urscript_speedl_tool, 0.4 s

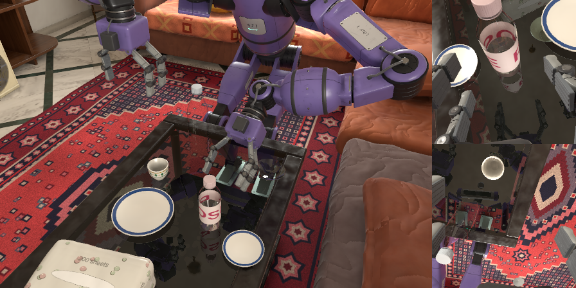R -210 405 744, 0 100 0, -92 0 40, 128. L 21 604 617, -44 57 -69, -85 0 53, 95. Camera 723, 0 63 78, 100 0 0

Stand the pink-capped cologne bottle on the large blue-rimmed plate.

speedl(in_tool([0.000, 0.000, 0.000, 0.00, 0.00, 0.00]), a=5) # right
rq_move(0) # right
speedl(in_tool([0.013, -0.003, 0.078, 0.00, 0.00, 0.00]), a=5) # left
rq_move(72) # left
